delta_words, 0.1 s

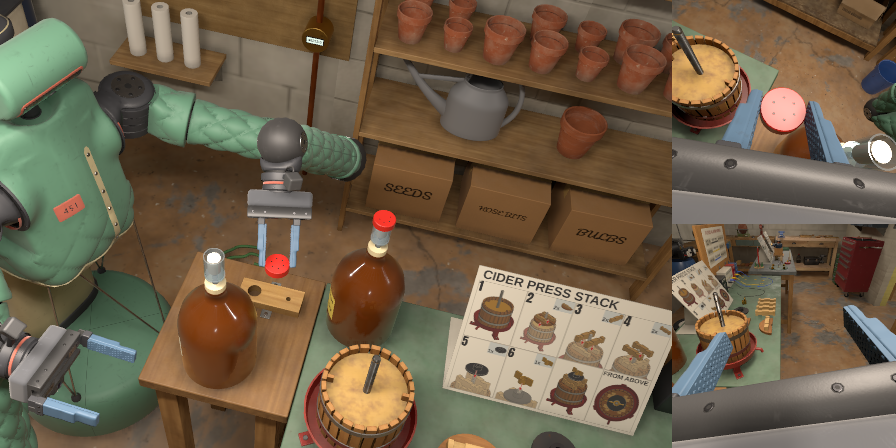R -234 893 431, 97 8 -23, -20 -24 -95, 110. L -6 912 689, 3 62 -78, -100 0 -4, 42. Camera 1294, 8 76 65, 99 -11 0

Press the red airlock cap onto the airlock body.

R right 0 tipaway 0 L left 7 up 21 away 2 tipaway 0 close 10
